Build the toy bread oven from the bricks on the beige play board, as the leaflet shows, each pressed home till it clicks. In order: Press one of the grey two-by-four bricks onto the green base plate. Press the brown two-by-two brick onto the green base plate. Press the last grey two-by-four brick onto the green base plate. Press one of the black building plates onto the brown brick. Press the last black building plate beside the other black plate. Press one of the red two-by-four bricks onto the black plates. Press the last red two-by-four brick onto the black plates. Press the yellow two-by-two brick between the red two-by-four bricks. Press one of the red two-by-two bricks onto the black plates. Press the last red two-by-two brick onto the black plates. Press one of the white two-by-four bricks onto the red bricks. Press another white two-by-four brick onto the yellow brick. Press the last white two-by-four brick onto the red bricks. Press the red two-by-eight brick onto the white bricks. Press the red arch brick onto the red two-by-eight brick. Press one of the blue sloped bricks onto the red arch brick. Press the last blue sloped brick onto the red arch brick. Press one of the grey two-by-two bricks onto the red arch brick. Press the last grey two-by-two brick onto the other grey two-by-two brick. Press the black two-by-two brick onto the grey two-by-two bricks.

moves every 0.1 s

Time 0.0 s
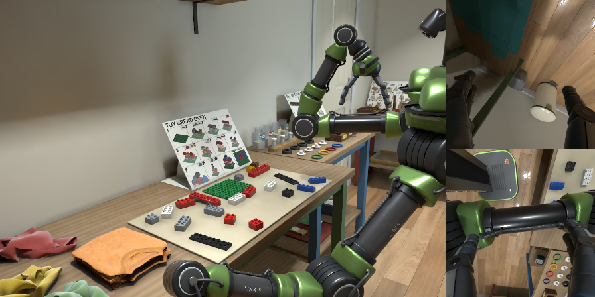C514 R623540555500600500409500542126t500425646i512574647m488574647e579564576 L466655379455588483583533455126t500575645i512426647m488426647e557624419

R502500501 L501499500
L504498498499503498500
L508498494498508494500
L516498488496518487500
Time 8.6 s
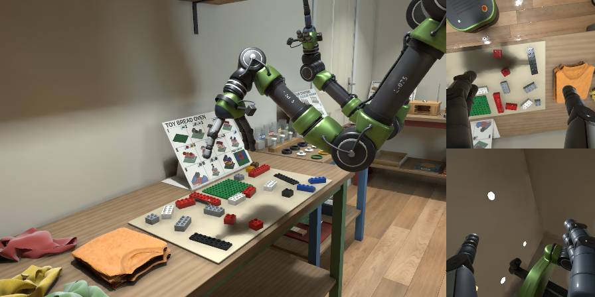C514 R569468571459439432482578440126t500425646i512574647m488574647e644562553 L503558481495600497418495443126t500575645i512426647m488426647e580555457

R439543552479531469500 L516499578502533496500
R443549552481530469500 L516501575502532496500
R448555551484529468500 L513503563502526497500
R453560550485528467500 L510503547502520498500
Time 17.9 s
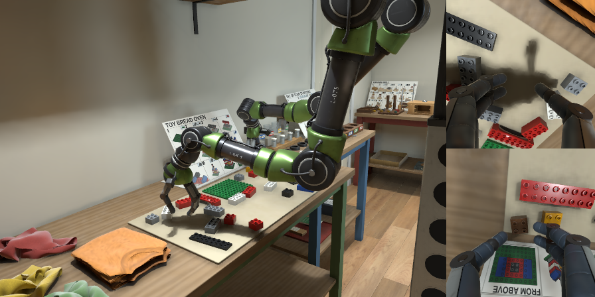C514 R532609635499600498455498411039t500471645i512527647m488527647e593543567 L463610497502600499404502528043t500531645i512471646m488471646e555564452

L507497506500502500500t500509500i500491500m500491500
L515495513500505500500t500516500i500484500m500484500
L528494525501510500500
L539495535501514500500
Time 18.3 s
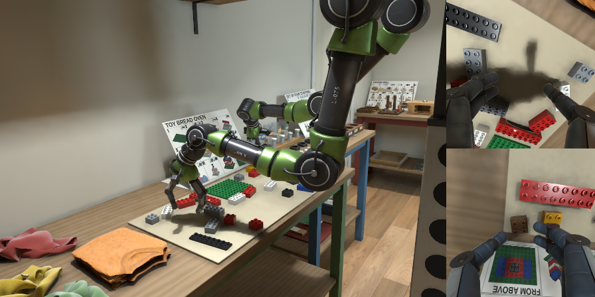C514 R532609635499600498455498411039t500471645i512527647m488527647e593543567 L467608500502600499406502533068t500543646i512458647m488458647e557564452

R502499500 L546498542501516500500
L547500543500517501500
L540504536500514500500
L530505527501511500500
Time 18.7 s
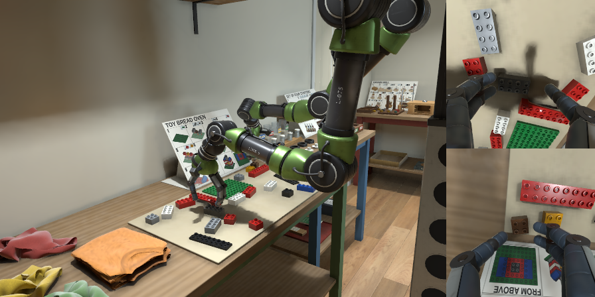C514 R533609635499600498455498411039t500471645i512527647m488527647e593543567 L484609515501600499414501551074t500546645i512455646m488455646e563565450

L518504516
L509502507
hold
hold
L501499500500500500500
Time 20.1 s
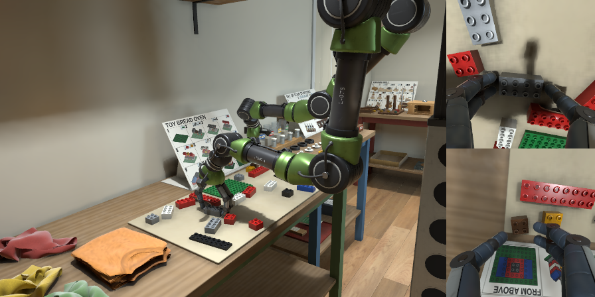C514 R533609635499600498455498411039t500471645i512527647m488527647e593543567 L488619516501600500416501554074t500546645i512455646m488455646e566565448

L501504499
hold
hold
Lt500496500i500504500m500504500
Lt500495500i500505500m500505500
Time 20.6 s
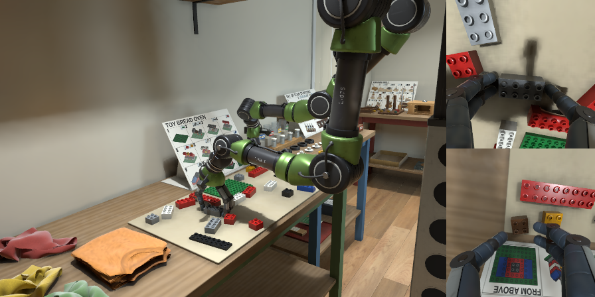C514 R533609635499600498455498411039t500471645i512527647m488527647e593543567 L488620516501600500416501554071t500545645i512456646m488456646e566565448

Lt500495500i500505500m500505500
Lt500495500i500505500m500505500
Lt500495500i500505500m500505500
Lt500495500i500505500m500505500
Lt500499500i500501500m500501500
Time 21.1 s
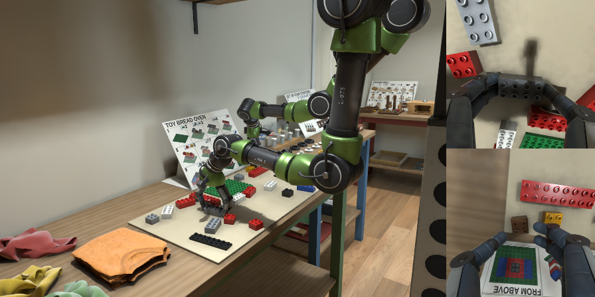C514 R533609635499600498455498411039t500471645i512527647m488527647e593543567 L488619516501600500416501554061t500540645i512461647m488461647e566565448

Lt500494499i500504499m500504499
Lt500487498i500509499m500509499
Lt500482496i500513498m500513498
L501498500t500483497
L501492500t500483497i500515498m500515498
L500483503
L500469517500502500500
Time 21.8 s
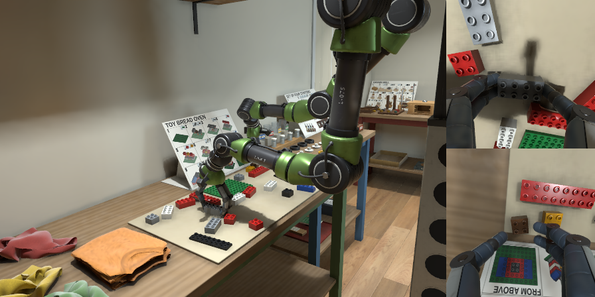C514 R533609635499600498455498411039t500471645i512527647m488527647e593543567 L488617516501600500416501554058t500537645i512462646m488462646e566565448

L500459534499503500500
L500461553499505500500
L500471567499506499500
L501485575500508499500
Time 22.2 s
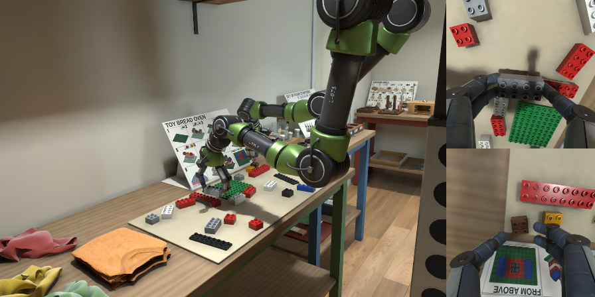C514 R533609635499600498455498411039t500471645i512527647m488527647e593543567 L488607528501600499418501557058t500537645i512462646m488462646e558564458

L501497577500508499500
L501512574500507499500
R501499499 L501523566500506499500
L501529547501505500500
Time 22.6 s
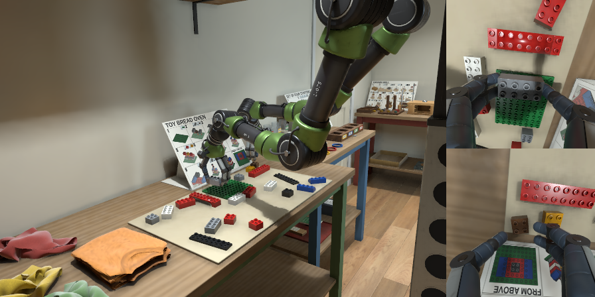C514 R533609635499600498455498411039t500471645i512527647m488527647e593543567 L489608556502600497424504564058t500537645i512462646m488462646e550558474

L501527526
L501519509
hold
hold
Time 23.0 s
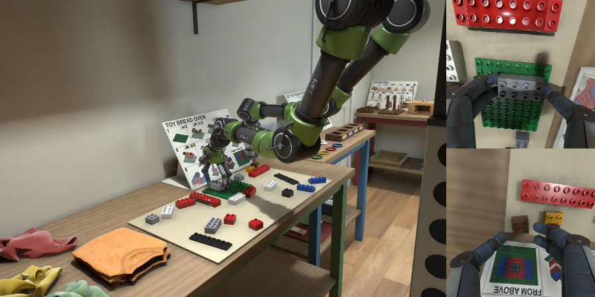C514 R533610635499600498455498411039t500471645i512527647m488527647e593543567 L490615563502600498425503566058t500537645i512462646m488462646e548556479

hold
hold
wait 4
L500499498
hold
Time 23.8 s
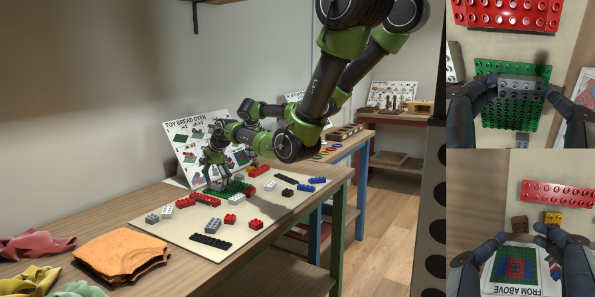C514 R533609635499600498455498411039t500471645i512527647m488527647e593543567 L490616563502600498425503566058t500537645i512462646m488462646e548556479

hold
hold
L500501500
L500502501
L500502501
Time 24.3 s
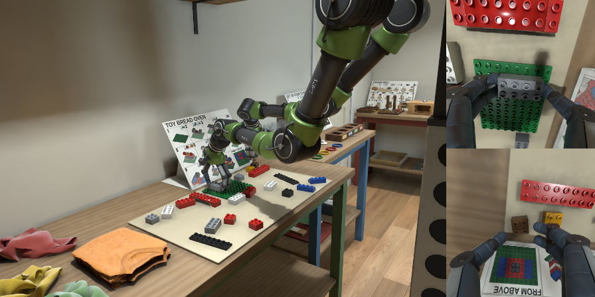C514 R533610635499600498455498411039t500471645i512527647m488527647e593543567 L489616563502600498425503566058t500537645i512462646m488462646e548556479

L501502500
L501502499
L501502499
L501502499
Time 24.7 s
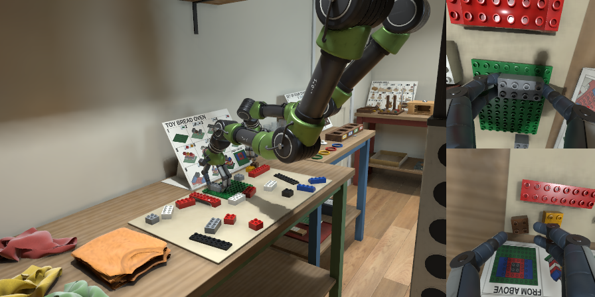C514 R533609635499600498455498411039t500471645i512527647m488527647e593543567 L489617563502600498425503566058t500537645i512462646m488462646e548556479

L501503499
hold
hold
hold
Lt500492499i500507499m500507499
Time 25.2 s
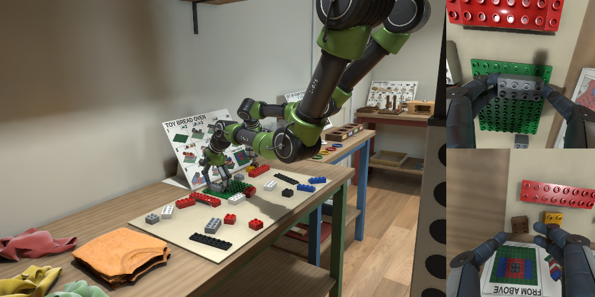C514 R533609635499600498455498411039t500471645i512527647m488527647e593543567 L489617563501600499425502566058t500537645i512462646m488462646e548556479

L501501499t500501500i500501500m500501500
Lt500502500i500499500m500499500
L500499499t500503500i500498500m500498500
L500492499t500504500i500497500m500497500
L500484499t500509500i500492500m500492500
L499480500t500508501i500494500m500494500
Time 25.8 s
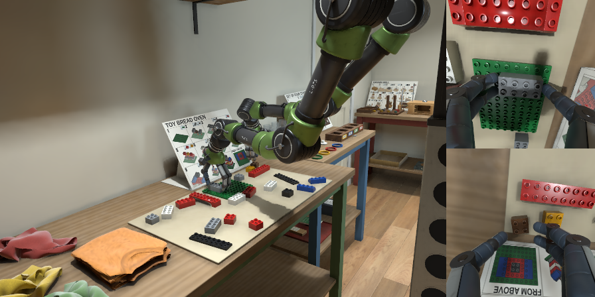C514 R533610635499600498455498411039t500471645i512527647m488527647e593543567 L489616563502600498425502566065t500541645i512459646m488459646e548556479

L496481502t500505501
L489487509501500501500
L481492516
L478498518501500501500
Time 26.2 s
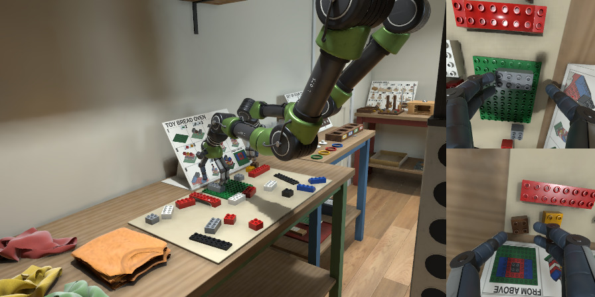C514 R533609635499600498455498411039t500471645i512527647m488527647e593543567 L486610566501600499425501566077t500548646i512454646m488454646e546554482

L480502516501500501500
L487507510
L494510504
L498514500
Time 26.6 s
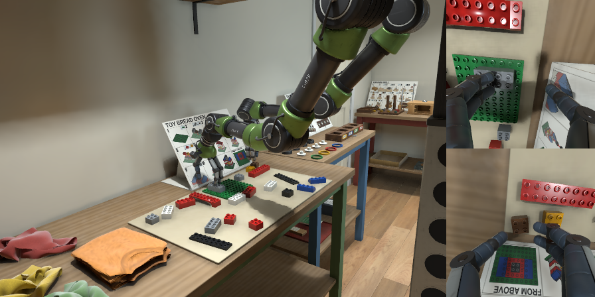C514 R533609635499600498455498411039t500471645i512527647m488527647e593543567 L481612571501600500425501567079t500548646i512451646m488452646e542550487

L500520498
L501524498i500503501m500503501
L501525498i500504502
L502526497i500506502m500505502
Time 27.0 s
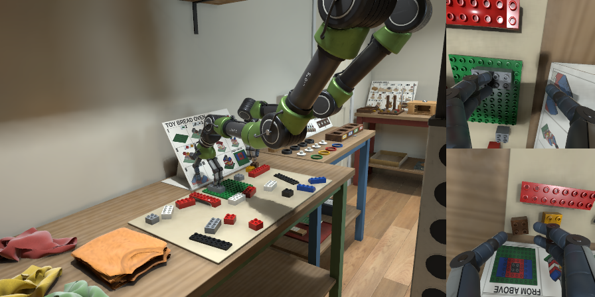C514 R533609634499600498455498411039t500471645i512527647m488527647e593542567 L480613571502600499426502567081t500548646i512449645m488449645e540548489

L503525496i500508503m500507503
Li500509503m500508503
Li500511503m500510503
Li500512503m500511503
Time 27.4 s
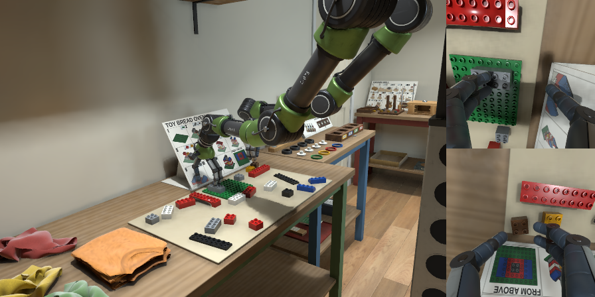C514 R533609634499600498455498411039t500471645i512527647m488527647e592542567 L480613572504600497426505567083t500548646i512448645m488448645e538546491

Li500513503m500512503
L504524495i500514503m500513503
L503526495i500514503m500513503
L503527496i500515503m500514503
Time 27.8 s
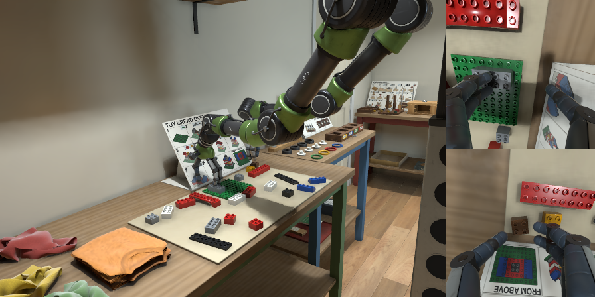C514 R533609634499600498455498411039t500471645i512527647m488527647e592542567 L480613571505600496426506567081t500548646i512449646m488450646e538546491

Li500516503m500514503
Li500517503m500515503
Li500518502m500516502
Lm500517502
Li500519502
L503525496i500520502m500518502
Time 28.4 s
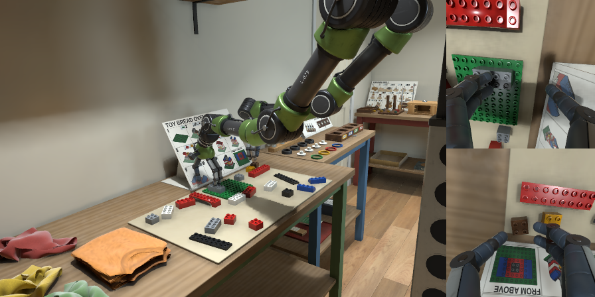C514 R533609634499600498455498411039t500471645i512527647m488527647e592542567 L480613571505600496426507567081t500548646i512450646m488450646e538546492

L503514496
L502502496i500520501m500518501
L501498497i500519501m500517501
L500497498i500517500m500515500
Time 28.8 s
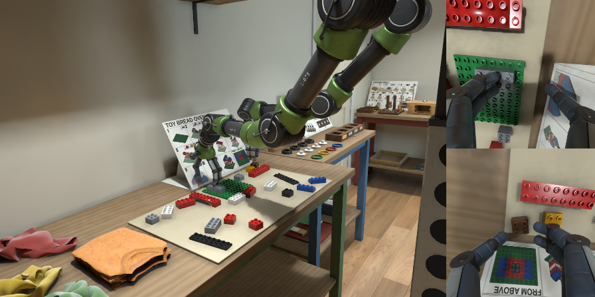C514 R533610635499600498455498411039t500471645i512527647m488527647e593543567 L481613571504600497426505567071t500548646i512460648m488460648e540548489

L501494498i500507500m500502500
L505492495i500500499m500496499
L520491484i500495499m500491499
L533492473500500501500i500490499m500491499
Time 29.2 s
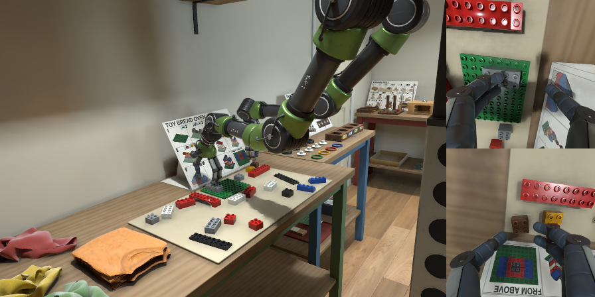C514 R533609635499600498455498411039t500471645i512527647m488527647e593543567 L482611569501600500425501567067t500548646i512465647m488461647e543551485

L531496474i500489499m500493499
hold
L507499494i500495500m500497500
hold
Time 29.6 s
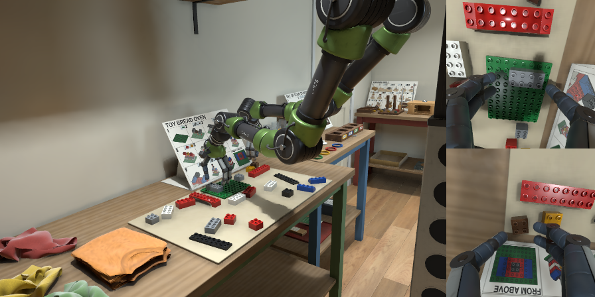C514 R533609635499600498455498411039t500471645i512527647m488527647e593543567 L489609563500600500425500567075t500548646i512455647m488455647e549556478

Lm500499500
hold
Lt500501500i500498500m500498500
Lt500508501i500491501m500492501
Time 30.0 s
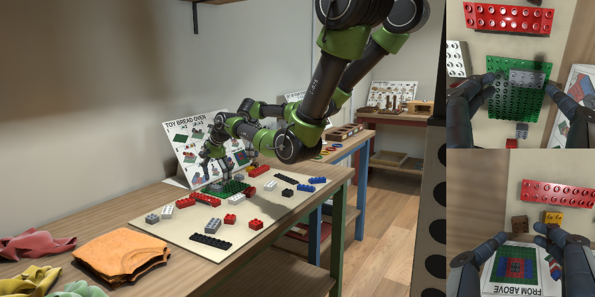C514 R533609635499600498455498411039t500471645i512527647m488527647e593543567 L490610563500600499425501567077t500548646i512454647m488453647e549556478

Lt500517502i500482502m500483502
Lt500523501i500480501m500477500
Lt500520499i500481499m500484500
Li500489498m500489498
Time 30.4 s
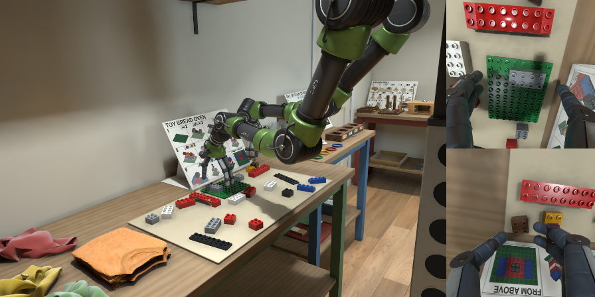C514 R533609635499600498455498411039t500471645i512527647m488527647e593543567 L490610563501600499425501567122t500570647i512432648m488431648e549556478

hold
Li500498499m500497499
hold
R501503499t500498500i500502500m500502500
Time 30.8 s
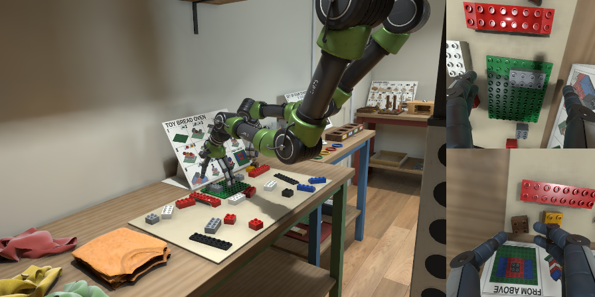C514 R533609635499600498455498411039t500471645i512527647m488527647e593543567 L490610563501600499425501567126t500575646i512426647m488426647e549556478

R500510499500499500500
R500517499
R500522499
R500521499
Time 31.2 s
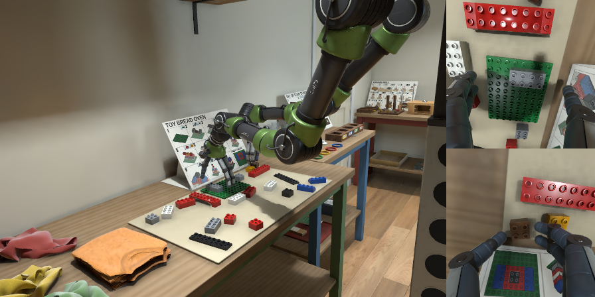C514 R532615635499600498456498410042t500470645i512529647m488529647e592542567 L490610563501600499425501567126t500575646i512426647m488426647e549556478

R500517499
R501511499
hold
hold
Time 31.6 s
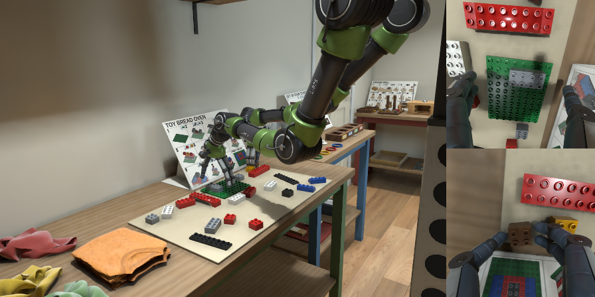C514 R532619635499600498456498410042t500470645i512529647m488529647e591541568 L490610563501600499425501567126t500575646i512426647m488426647e549556478

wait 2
Rt500505500i500495500m500495500
hold
Rt500505500i500495500m500495500
Rt500505500i500495500m500495500
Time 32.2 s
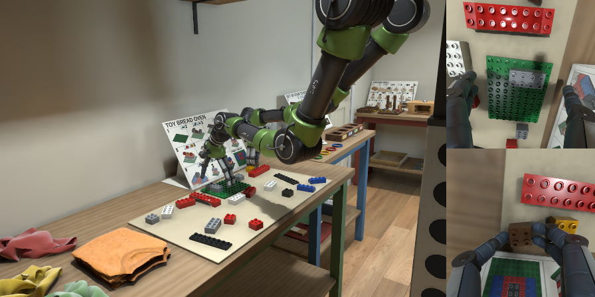C514 R532619635499600498456498410034t500474645i512525647m488525647e591541568 L490610563501600499425501567126t500575646i512426647m488426647e549556478

Rt500505500i500495500m500495500
Rt500505500i500495500m500495500
Rt500503499i500498499m500498499
Rt500509497i500493498m500493498
Rt500515494i500489496m500489496
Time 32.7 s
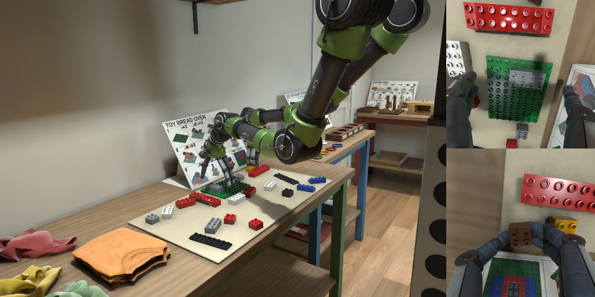C514 R532619635499600498456498410028t500477645i512522647m488522647e591541568 L490610563501600499425501567126t500575646i512426647m488426647e549556478

Rt500516494i500487496m500487496
Ri500486496m500486496 L502496498501496500500
L506491495503490501500
L512487491507480503500
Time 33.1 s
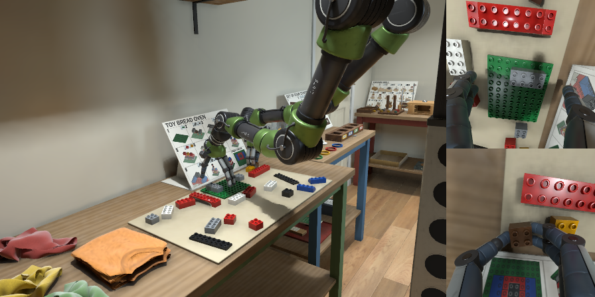C514 R532619635499600498456498410026t500479645i512522647m488522647e591541568 L490609563501600499424501565126t500575646i512426647m488426647e549557477

L518485485512467505500
R501495499 L523487481516457505500
R501488498 L526488479519452503500
R496477489500494500500 L526490479521450500500
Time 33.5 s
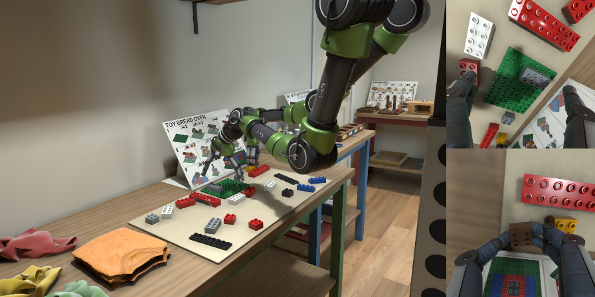C514 R532618635499600498456498410026t500478645i512522647m488522647e591541568 L497604557493599515404490525126t500575646i512426647m488426647e558561468

R489467473500485500500 L526492479522449497500
R480464456500476500500 L526494479522449494500
R475468443500469499500 L526495478523450491500
R471477435500465499500 L526496478523450489500
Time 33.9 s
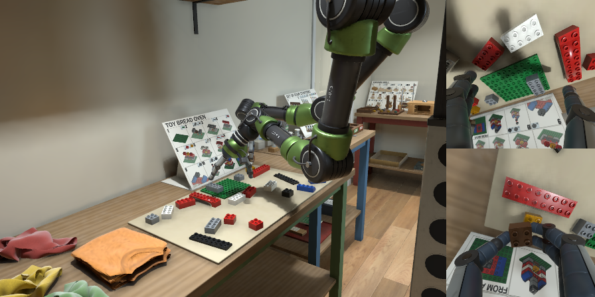C514 R526608624500600498477498403026t500478645i512522647m488522647e595547559 L505602550485593534406498466126t500575646i512426647m488426647e564564459

R470485432499463499500 L527497478524451486500
R469491430499462499500 L527498479523452483500
R469495430498461500500 L527498479523453481500
R469500430498461500500 L528498479522454479500
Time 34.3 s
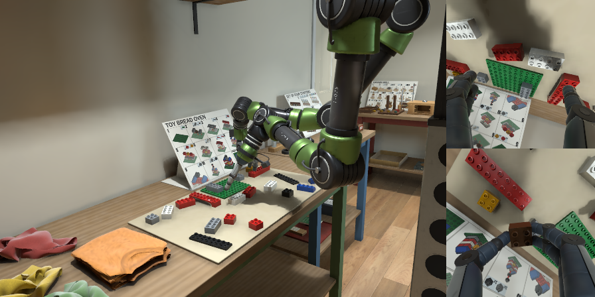C514 R515604601502600498520497402026t500478645i512522647m488522647e596551549 L513601543479585548440528425126t500575646i512426647m488426647e567565451

R468505431498461500500 L528499478522455477500
R469512432498463500500 L528499478520456474500
R471521434498464500500 L528499479519456472500
R476526446498471501500 L526499481516459472500
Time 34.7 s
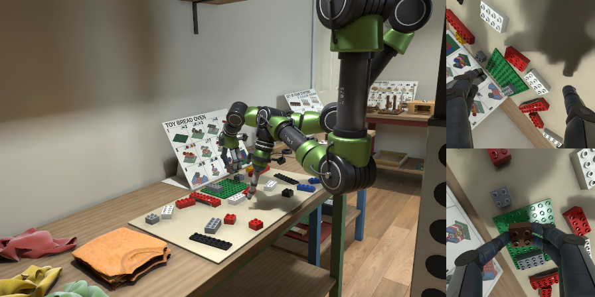C514 R505606582504600497556495417026t500479645i512522647m488522647e595552542 L521601537475580555488553416126t500575646i512426647m488426647e571565443

R485528465498481501500 L523500483513465475500
R493522483499490501500 L517500488509474481500
R498513494 L511500493506485488500
hold
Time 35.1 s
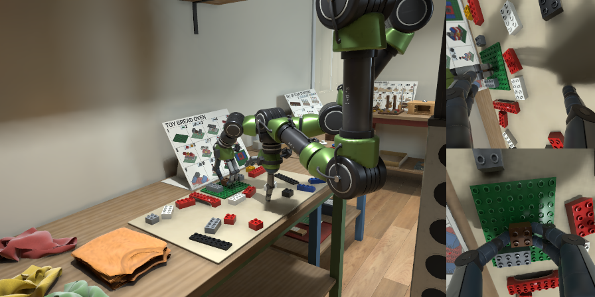C514 R499615570505600497572494431026t500479645i512522647m488522647e593552540 L527601531475579556534561428126t500575646i512426647m488426647e573565438

hold
hold
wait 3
R502499500 L501500501
hold
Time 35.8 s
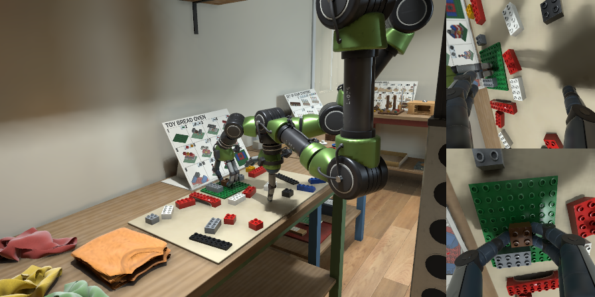C514 R499615570504600497573495432026t500479645i512522647m488522647e593552540 L528601531476579556538561431126t500575646i512426647m488426647e574565437

hold
hold
R499501500 Lt500496500i500504500m500504500
R498503499500499499500 Lt500488500i500512500m500512500
R498503499 Li500512500m500512500
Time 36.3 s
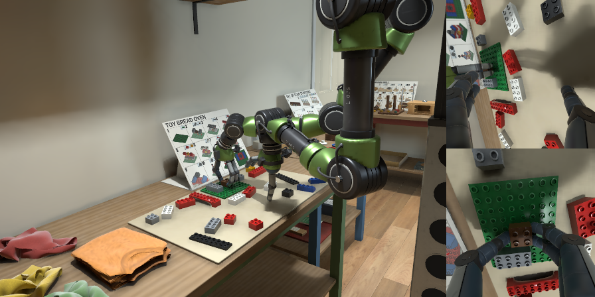C514 R499616570504600497573495432026t500479645i512522647m488522647e593552540 L528601531476579556538561431126t500573646i512429647m488429647e574565437

R499502499 Lt500490499i500511499m500511499
R500501500 Lt500490499i500511499m500511499
R500502500 Lt500489500i500512500m500511500
R501502500 Lt500488500i500513500m500512500
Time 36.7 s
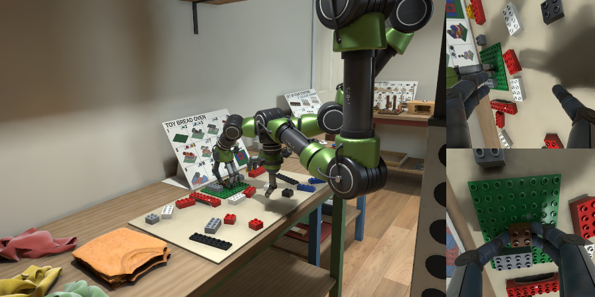C514 R498617570505600497573494432026t500479645i512522647m488522647e592551540 L528601531476579556538561431093t500557646i512446646m488446646e574565437

R501503500 Lt500488499i500513496m500513496
Lt500489496i500512492m500512493
Lt500488490i500513485m500514486
Rt500513496i500485495m500485495 Lt500487485i500512488m500512488
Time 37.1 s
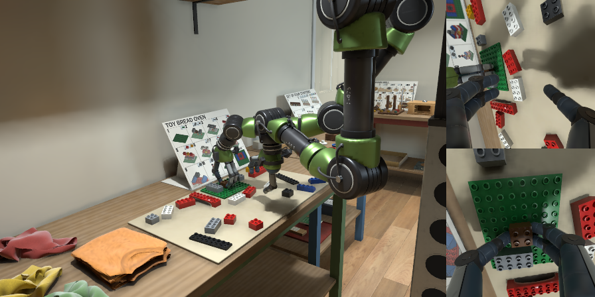C514 R498617570505600497573495432026t500479644i512522647m488522647e592551540 L528601531476579556538561431062t500542642i512463638m488463639e574565438

Lt500488488i500504493m500504493
Lt500496493i500503497m500503496
Lt500497497i500502499
hold
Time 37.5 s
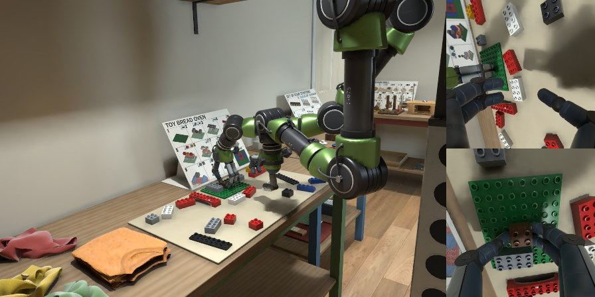C514 R498617570504600497573495432026t500479644i512522647m488522647e592551540 L528601531476579556538561431044t500531629i512470631m488470630e574565438

Rt500507499i500492498m500492498 Lt500499500i500501500
R502501499t500499500i500499500m500499500 Lt500497499i500502499m500502499
Rt500498500i500501500m500501500 Lt500499500i500501500m500501500
Rt500497500i500503500m500503500
R501496500t500496500i500504500m500504500
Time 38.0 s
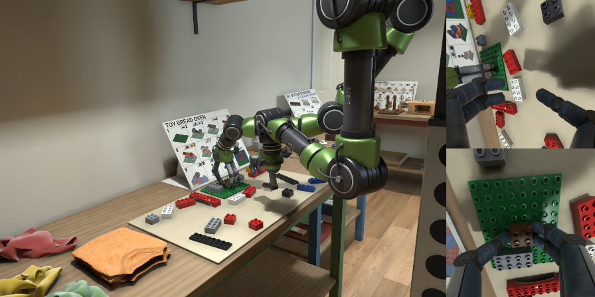C514 R498617570505600497573494432029t500478644i512524647m488524647e592551540 L528601531476579556538561431041t500530629i512472630m488471630e574565438

R502488500t500492501i500508500m500508500 Li500499500
R500482501t500491501i500506500m500506500
R497480504501500501500t500494500i500504499
R492485508501501503500t500498500i500501499m500501499
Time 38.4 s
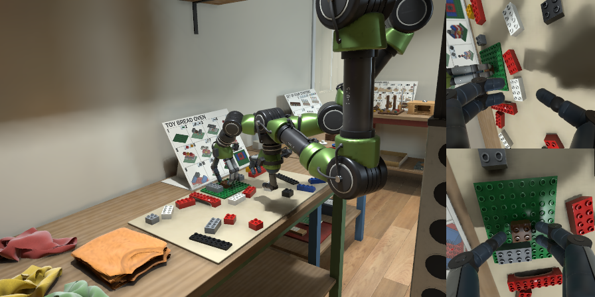C514 R498613571505600497574494432045t500469645i512531647m488531647e592551540 L528601531476579556538561431042t500530629i512471631m488471630e574565437

R486492513503501504500
R486501513503501504500
R491507509
R496511505
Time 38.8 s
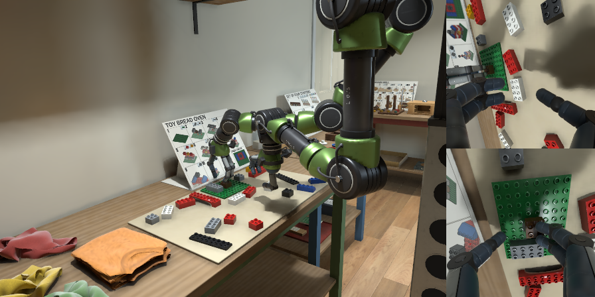C514 R493611575501600500573499432045t500469645i512531646m488531646e589549542 L528601531476579556538561431042t500530629i512471631m488471630e574565437

R501515501i500499500
R502518500
R502517499m500501501
R503518499i500501502
